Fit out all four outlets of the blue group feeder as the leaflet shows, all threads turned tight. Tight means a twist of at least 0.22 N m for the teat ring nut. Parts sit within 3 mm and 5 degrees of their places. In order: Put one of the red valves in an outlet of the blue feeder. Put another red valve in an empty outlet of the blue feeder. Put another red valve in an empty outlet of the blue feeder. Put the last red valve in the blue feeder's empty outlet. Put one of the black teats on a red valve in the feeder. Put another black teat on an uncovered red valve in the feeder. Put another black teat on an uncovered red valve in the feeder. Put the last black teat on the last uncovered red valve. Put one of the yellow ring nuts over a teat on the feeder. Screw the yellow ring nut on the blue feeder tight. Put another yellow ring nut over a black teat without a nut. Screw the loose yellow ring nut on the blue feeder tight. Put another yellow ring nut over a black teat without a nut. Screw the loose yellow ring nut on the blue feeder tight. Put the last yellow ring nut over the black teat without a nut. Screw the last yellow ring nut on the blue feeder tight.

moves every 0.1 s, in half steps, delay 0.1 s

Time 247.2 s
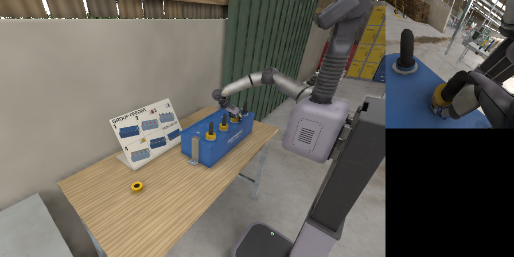C530 R567635514524593529577500436045t512508605i520565605m505566605r491536547e601564494

R493498504500632500500
R495498504500630500500
R497498505500630500500
R498498507500632500500e591510538
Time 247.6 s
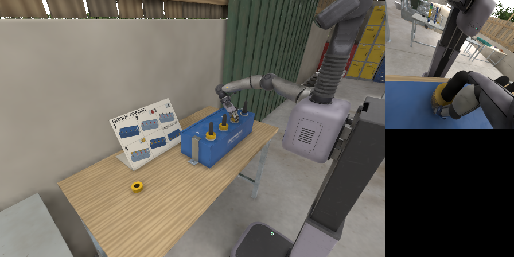C530 R567635514537593502506500400045t512508605i520565605m505566605r491536547e602572496

R501498507500632500500
R502498509500632500500e640492530
R504498507500632500500
R505498506498632501500i499489499m500487497
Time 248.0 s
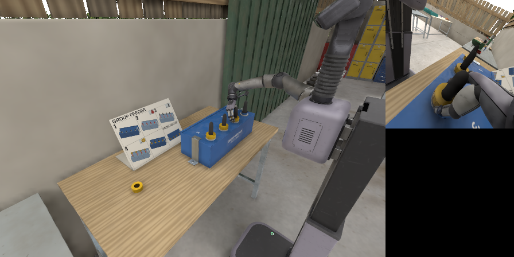C530 R566635514528593475432501427045t512509605i520566605m505567605r491536547e621572503

R507498505500628503500
R507498505501618502500
R507498502501604502500
R507498502501586502500
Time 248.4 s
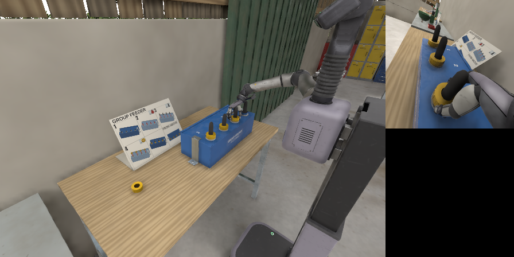C530 R566635515503593462400501495045t513510605i521567605m505568606r491536547e646569502

R506498500501568502500
R506498500501542502500
hold
R503498500
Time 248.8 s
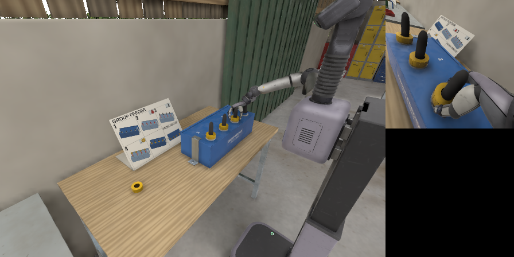C530 R566635515488592464406501533045t513510605i521567605m505568606r491536547e657566499

hold
hold
R502498499500500500500
hold
hold
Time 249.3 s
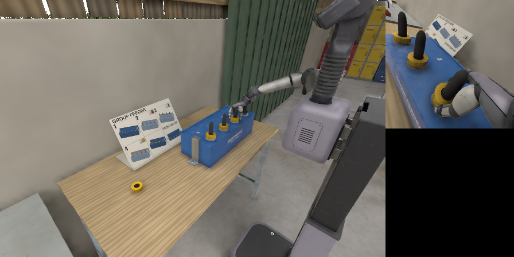C530 R566635515487592463406501535045t513510605i521567605m505568606r491536547e658566498

hold
R503498500503500500500t500516498i498490499m500488498
R503498500506502500500t500507499i499496499m500495499
R503498500506504500500t500499500i500501500m500501500
R503498500t499498500i500502500m500502500
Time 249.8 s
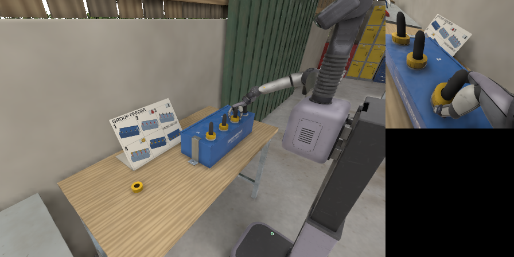C530 R566635515486592463407500536046t514509605i521567605m505568606r491536547e658566498

R503498500502482499500t499497500i500503500m500503500
R499498498502454499500t499496500i500503500m500504500
R495500497502426499500t500496500i499505500m500505500r500499503
R492498497501404502500i499505500r500499504
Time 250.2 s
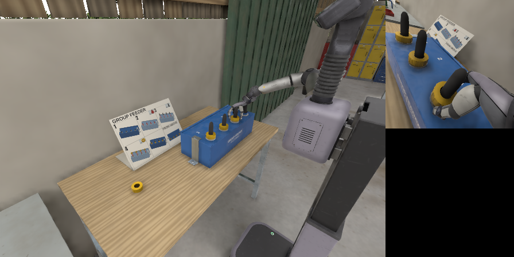C530 R567635516490593463404501527053t513506605i522572605m505572606r491536547e657567499

R489498494501386502500t500499500i499503500m500501500r500499504
R491496492500374503500i499500500r500499504e371532521
R491498489498368501500r500499504e357536509
R494498490498368501500m500500499
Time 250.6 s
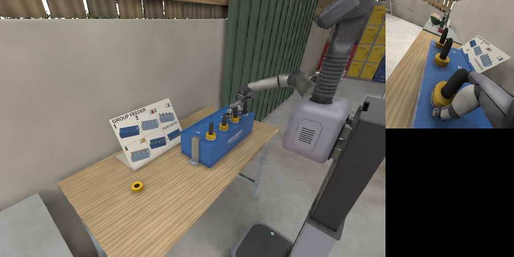C530 R566635515514593466407500463059t513503605i520576605m505575606r491535552e639570503

R497498490500368500500
R499496490500366500500r501500501
R501496489502366499500
R502496490502366499500
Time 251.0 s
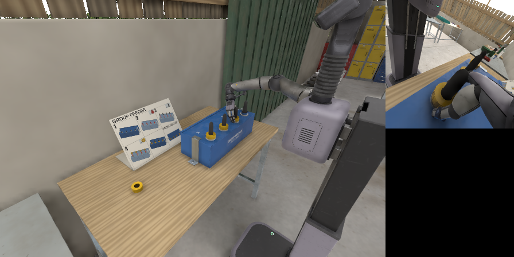C530 R566635515534593486463499407059t513503605i520575605m505575605r491534555e614576501

R503496492503368497500
R505496493502366499500e462458477
R505496493502366499500e479434479
R508496493502368499500e495428485
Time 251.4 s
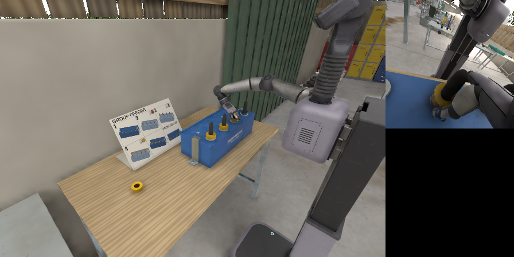C530 R566635514533593516544500410059t513503605i520575605m505575605r492534555e602573496

R510496494500368500500e515430493
R510498497500368500500
R509498498500368500500
R509498498500368500500
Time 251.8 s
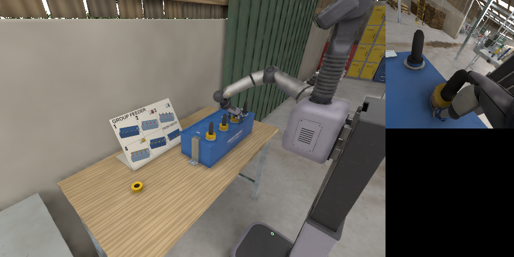C530 R567635514511593536596500471059t513503605i520575605m505575605r492534555e603561494

R507498499500368500500
R507498499500368500500
R507498502500368500500
R504498502500368500500
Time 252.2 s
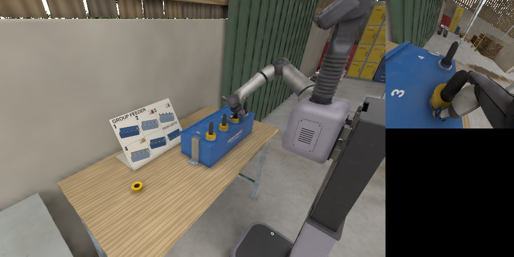C530 R567635515481593532586500550059t513503605i520575605m505575605r492534555e615551496

R503498503500368500500t500501500
R501498502500368500500
R498498501502368499500
R497498503503370500500
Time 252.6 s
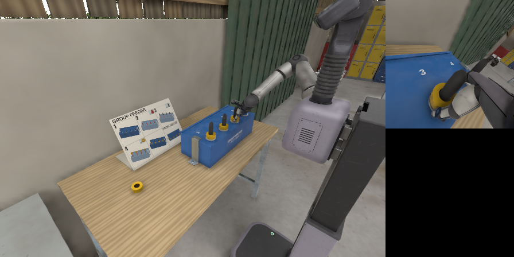C530 R568635515463593507523501597059t513503605i520575605m505575605r492534555e637548497

R494498502501378502500
R494498502501388502500
R494498502501396502500
R494496502501400502500
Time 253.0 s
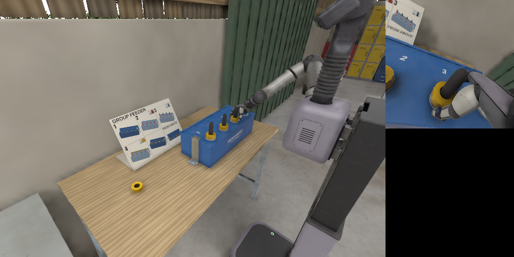C530 R567635515467593483456501590058t513504605i520575605m505575605r492534555e650547494

R493496501500394500500
R492496499500384500500
R492498497499374498500e402528521
R492500494497370500500e399548524
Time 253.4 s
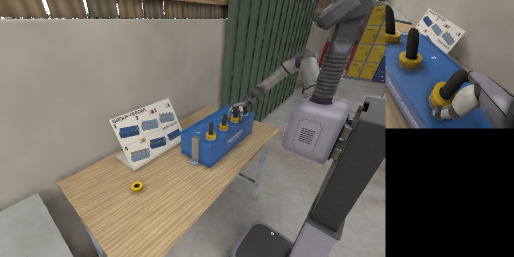C530 R567635516486593466407499537058t513504605i520575605m505575605r492534555e637542493

R493500492497368500500
R492498491499372498500
R495496491499382498500
R495496491499396498500
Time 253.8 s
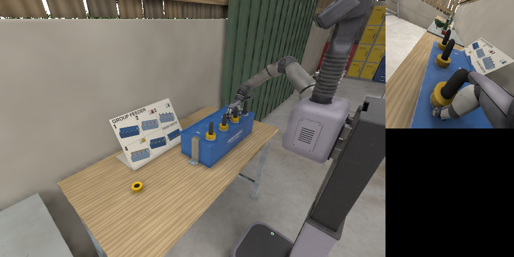C530 R566635515515593466409500458058t513504605i520575605m505575605r492534555e619552497

R498496491498414501500
R499496493500434500500
R500496494500460500500
hold
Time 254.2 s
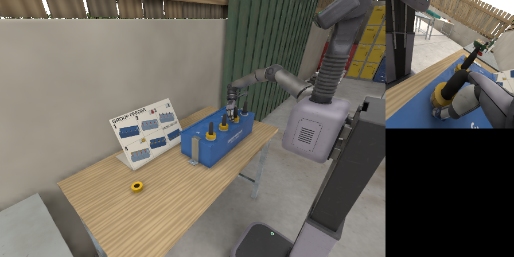C530 R566635515531593480446500416058t513504605i520575605m505575605r492534555e606561496

R500498497500494500500
hold
hold
R500498497500504500500t500503500i500497500m500496500
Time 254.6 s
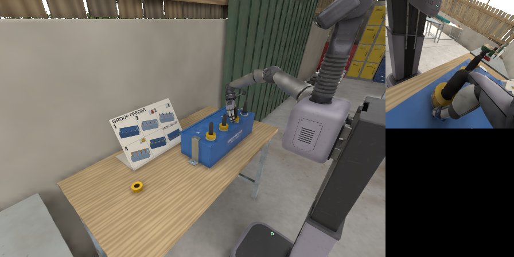C530 R566635515533593482454500411058t513504605i520575605m505575605r492534555e604562496

R500498497500506500500t500504500i500496500m500495500
R500498497500508500500i500496500m500495500
R500498497500512500500t499504500i500496500m500495500
R500498500500528500500t499504500i500496500m500500501
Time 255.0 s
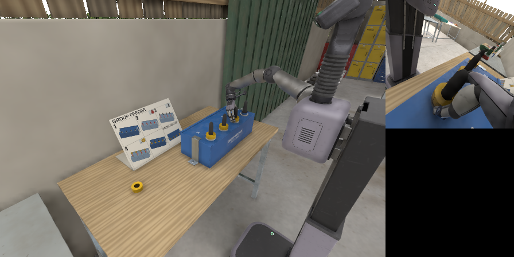C530 R566635515532593481450499413051t513507605i520571605m505570605r492534555e605562496

R501498502500548500500t500499500i500495500m500501500
R504498502500572500500t500499500i500500499m500499500
R504498502500592500500t501507500i500497500m500495499r500500499e573446506
R507498502500610500500t501516498i499493499m500491498r499500497
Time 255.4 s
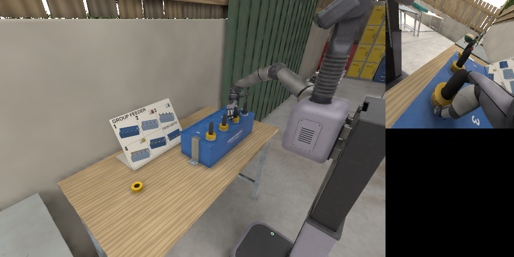C530 R566635515525593472425500433050t512507605i520569605m506570605r492534555e611559497

R507498502500622500500t501520497i499490499m499489498
R507498502500628500500i499490499r500500498
R506498500500630500500t501520497i499488499m499488498r500500498
R507498499500628500500r500500498
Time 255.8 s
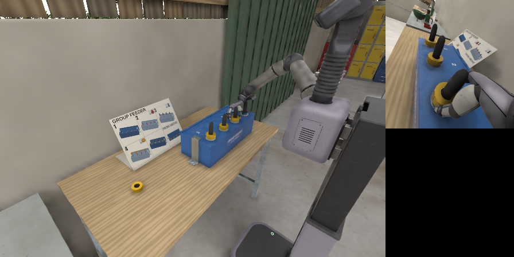C530 R566635515499593462400500502046t513510605i521568605m505569605r492534552e628547496

R507498499500624500500r500500498
R509500498500618497500i498490499r500500498
R507500496500610497500
R509500495500610497500t501521496r500501498e563562515
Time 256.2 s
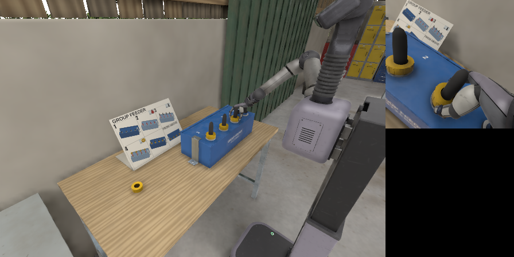C530 R567635515473592473429500570045t512510605i520567605m505568605r491534550e645543493

R508500493500612497500e518556521
R508500493500620497500
R505498493502626499500
R505498493502630499500m500489497r500501499
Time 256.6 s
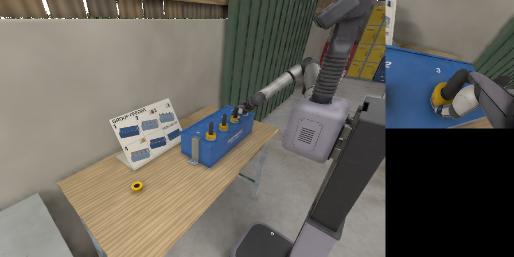C530 R567635515462593496492501600045t513510605i520568606m505568605r491535548e649552497

R503500492502630499500
R501500492502630499500
R499498490500632497500m500491498
R498498491499632498500
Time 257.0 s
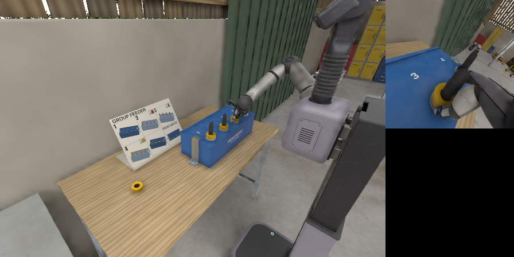C530 R567635515471592525566501575046t512508604i520566606m505566605r491536547e626551498

R495498491499632498500
R495498491500630500500
R495498494500630500500
R493500495500630500500
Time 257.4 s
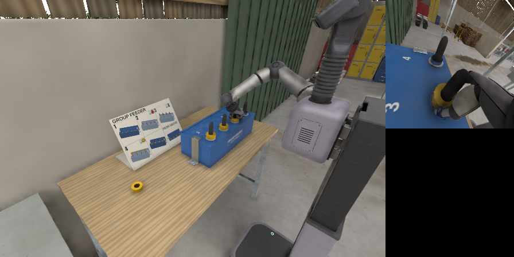C530 R567635515498593537600500504046t512508604i520565605m505566605r491536547e608556496

R493500498500626500500e452548491
R493498498500616500500
R494498500500604500500
R494498500500586500500
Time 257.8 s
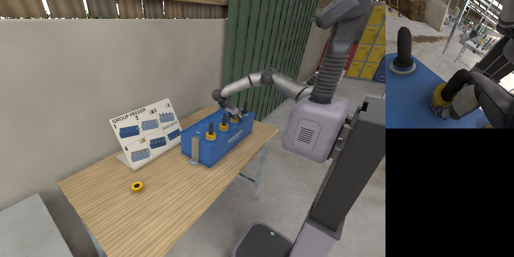C530 R567635514522593530580500441045t511508604i520565605m505566605r491536547e600565494

R497498500500568500500
R497498500501542502500
hold
Rt504523496m500492498
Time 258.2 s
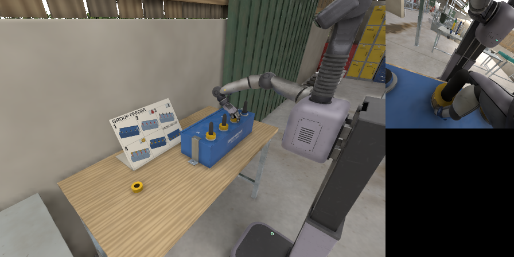C530 R567635514533593516546499411045t510508604i520566606m505567605r491536547e600570495

hold
hold
hold
R500498497500518500500t504524496i499490498m500490498
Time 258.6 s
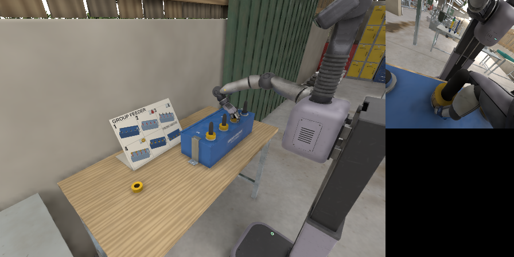C530 R567635514533593516545500411045t511509604i520566606m505567605r491536547e600570495

R499498498500534500500m500489498
R499498498500542500500t503525496
R499498498502538499500
R499498498502536499500
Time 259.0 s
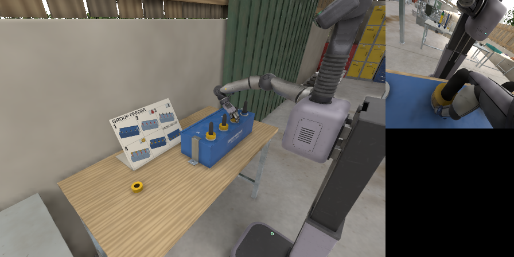C530 R566635514536593510527499404045t512509604i520567605m505567605r491536547e600572496

R499498498500534500500
R500498500500534500500
R500498500500534500500
R500498500500534500500
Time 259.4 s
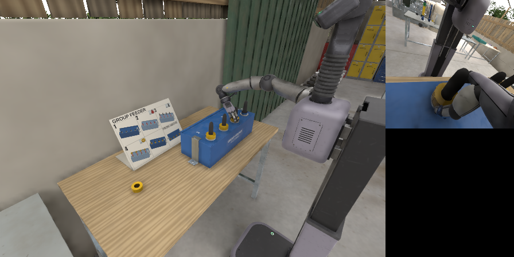C530 R566635515537593503509499400045t512509604i520567605m505567605r491536547e602573497

R502498499501534502500
R502498499501534502500
R500498500500534500500
R500498500500534500500
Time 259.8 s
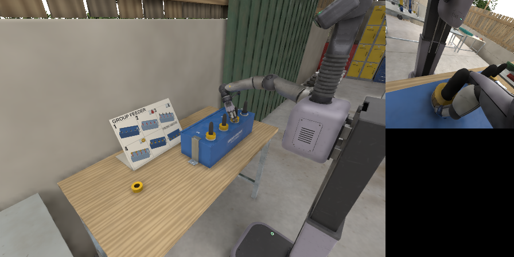C530 R566635515537593495488500401045t512510604i520567605m505568605r491536547e606573498

R500498500500532500500
R500498500500532500500e530502511
R500498500500534500500
R502498499502534499500e540506513
